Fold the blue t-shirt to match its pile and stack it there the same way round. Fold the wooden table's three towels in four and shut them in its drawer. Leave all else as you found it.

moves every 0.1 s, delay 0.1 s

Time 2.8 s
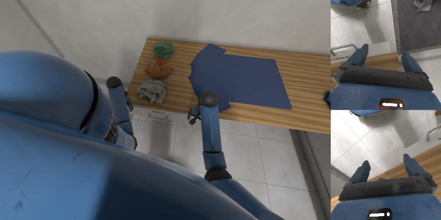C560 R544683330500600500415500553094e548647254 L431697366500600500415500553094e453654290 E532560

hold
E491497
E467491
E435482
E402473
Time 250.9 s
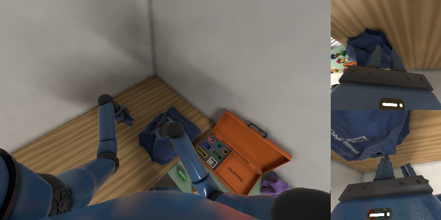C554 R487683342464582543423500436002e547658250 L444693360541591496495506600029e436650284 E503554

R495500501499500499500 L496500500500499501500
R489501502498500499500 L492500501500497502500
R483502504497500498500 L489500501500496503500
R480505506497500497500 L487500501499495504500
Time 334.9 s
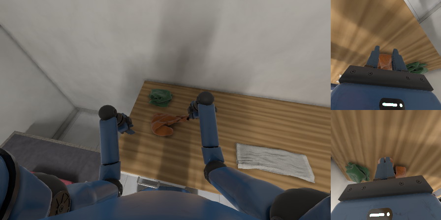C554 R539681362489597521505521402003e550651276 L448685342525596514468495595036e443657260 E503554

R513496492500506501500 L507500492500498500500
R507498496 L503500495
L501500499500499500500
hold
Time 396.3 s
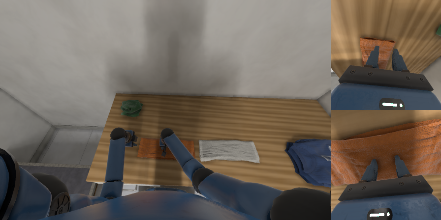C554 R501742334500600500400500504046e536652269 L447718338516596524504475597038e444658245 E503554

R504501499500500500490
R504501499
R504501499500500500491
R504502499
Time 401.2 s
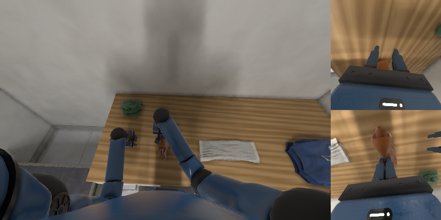C554 R493691334500600500400500505008e535652268 L447718338516596524504476597038e444658245 E503554

hold
hold
hold
hold
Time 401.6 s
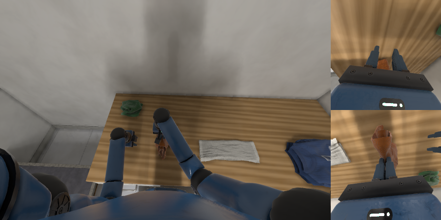C554 R493691334500600500400500505008e535652268 L447718338516596524504476597038e444658245 E503554

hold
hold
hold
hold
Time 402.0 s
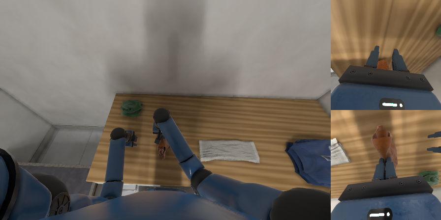C554 R493691334500600500400500505008e535652268 L447718338516596524504476597038e444658245 E503554

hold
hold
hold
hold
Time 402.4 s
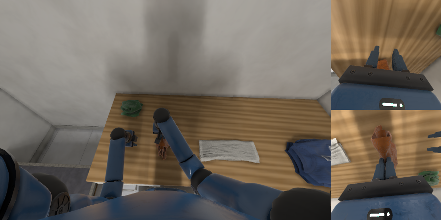C554 R493691334500600500400500505008e535652268 L447718338516596524504476597038e444658245 E503554

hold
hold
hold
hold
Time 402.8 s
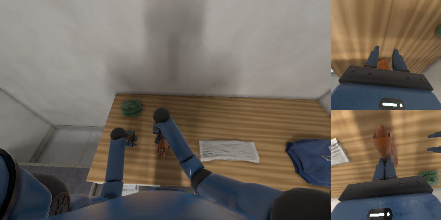C554 R493691334500600500400500505008e535652268 L447718338516596524504476597038e444658245 E503554

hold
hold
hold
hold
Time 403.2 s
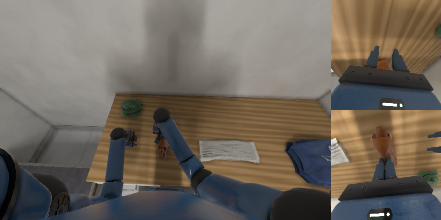C554 R493691334500600500400500505008e535652268 L447718338516596524504476597038e444658245 E503554

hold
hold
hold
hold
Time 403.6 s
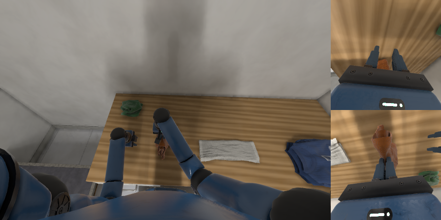C554 R493691334500600500400500505008e535652268 L447718338516596524504476597038e444658245 E503554

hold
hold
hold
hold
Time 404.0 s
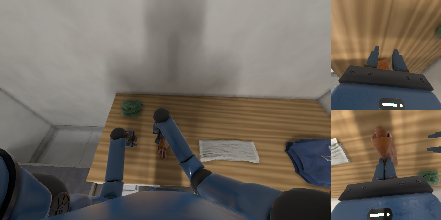C554 R493691334500600500400500505008e535652268 L447718338516596524504476597038e444658245 E503554

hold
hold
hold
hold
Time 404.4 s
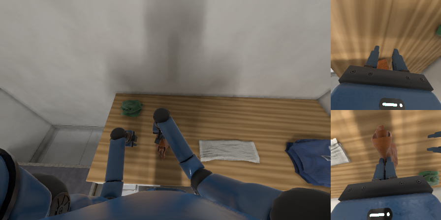C554 R493691334500600500400500505008e535652268 L447718338516596524504476597038e444658245 E503554

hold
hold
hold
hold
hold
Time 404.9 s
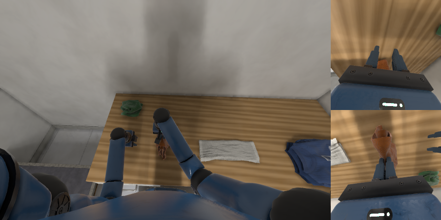C554 R493691334500600500400500505008e535652268 L447718338516596524504476597038e444658245 E503554

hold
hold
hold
R504504500
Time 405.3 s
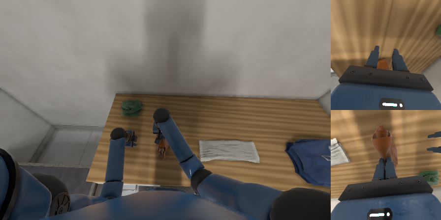C554 R493691334500600500400500505008e535652268 L447718338516596524504476597038e444658245 E503554

R508509500500500501500
R513514499500500502500
R517517499500500503500
R519519499500500505500
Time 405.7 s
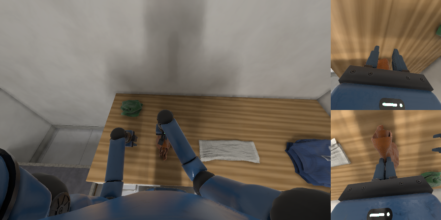C554 R498696334498600500400498504008e537653266 L447718338516596524504476597038e444658245 E503554

R521520499500500506500
R522520499501500506500
R522520499501500506500
R522519499500500507500
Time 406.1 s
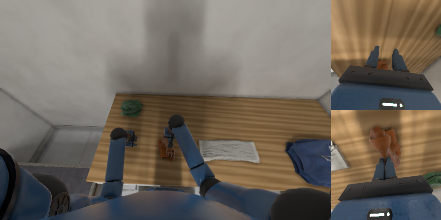C554 R507705334489599501401489504008e543656261 L447718338516596524504476597038e444658245 E503554

R522519499500500507500
R522519499501500507500
R522520498501500507500
R522520498500500508500
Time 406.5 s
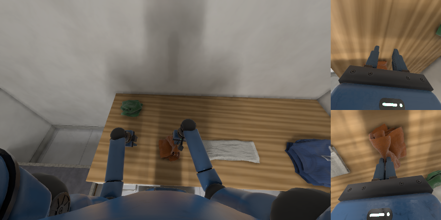C554 R517714333478598501402478504008e548657255 L447718338516596524504476597038e444658245 E503554

R522519499500500508500
R522519499500500507500
R522519499501500507500
R522518499501500508500
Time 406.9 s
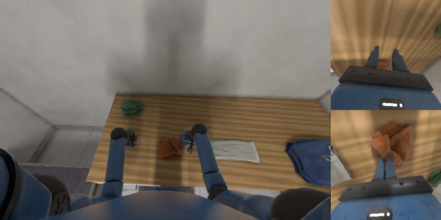C554 R526723333467594501406467504007e551657253 L447718338516596524504475597038e444658245 E503554

R523518499500500508500
R524517499500500507500
R524516499501501507500
R522515499501501507500
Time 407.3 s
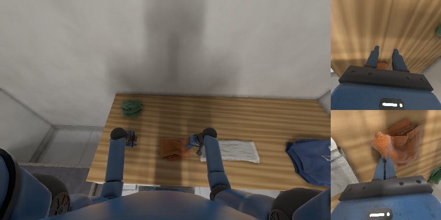C554 R537731332456590502410456504007e553657254 L447718338516596524504475597038e444658245 E503554

R520513499500500506500
R517510499500500504500
R513507499500500503500
hold
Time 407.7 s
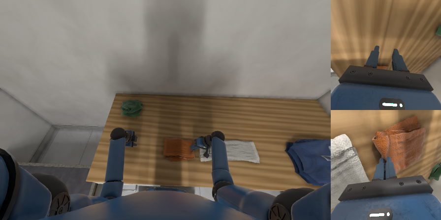C554 R545736332449586503414449504007e556657258 L447718338516596524504475597038e444658245 E503554

R502501500
R500500500
hold
hold
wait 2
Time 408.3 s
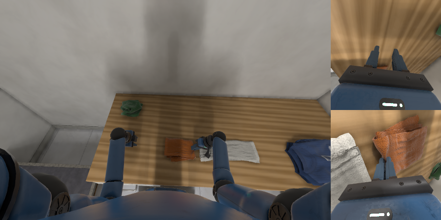C554 R546737332448586503414448504007e557656259 L447718338516596524504476597038e444658245 E503554

hold
R500500500
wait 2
R504498500500500501522
R508495500500500501525
R511490500
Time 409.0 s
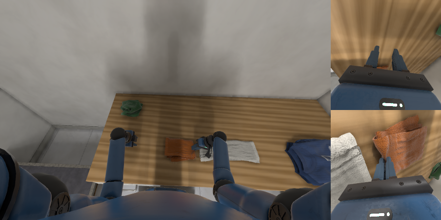C554 R547736332448585503415448504007e557656259 L447718338516596524504475597038e444658245 E503554

R513486499500500500527
R511484499500500499500
R507483499500500498512
R505483499501500496500
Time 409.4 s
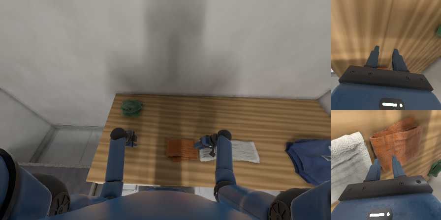C554 R552730332449586503414449504036e557656258 L447718338516596524504476597038e444658245 E503554

R504482498501500494500
R504481498502500492500
R504482498502501490500
R503485498502501491500
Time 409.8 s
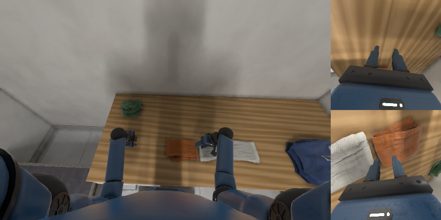C554 R554722331458591505409458503036e555657253 L447718338516596524504476597038e444658245 E503554

R502489498501500493500
R501494499500500496500
hold
hold
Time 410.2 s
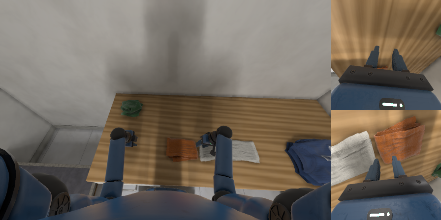C554 R555718330466594507406466504036e554658249 L447718338516596524504475597038e444658245 E503554

R500498501501500500500 L496498502499497500500
R500495501502499499500 L492496503498493499500
R499491501502499498500 L488493505498489498500
R499488502502499498503 L484492506497486498500
